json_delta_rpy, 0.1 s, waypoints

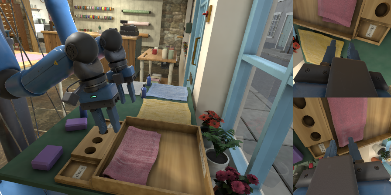R 552 -295 909, 28 0 -96, 96 -2 28, 32. L 554 -98 912, 28 0 -96, -96 2 -28, 32. Base. Camera 705 -683 1189, -12 91 -40, 99 16 6

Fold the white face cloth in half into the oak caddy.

{"right": {"position": {"x": -0.3, "y": 6.2, "z": 1.5}, "rotation": {"roll": -0.6, "pitch": 0.0, "yaw": 0.0}}, "left": {"position": {"x": -0.2, "y": 6.2, "z": 0.1}, "rotation": {"roll": -0.5, "pitch": 0.2, "yaw": 0.0}}, "base": {"forward": 1.5, "left": 85.7, "turn_left": 0.0}}
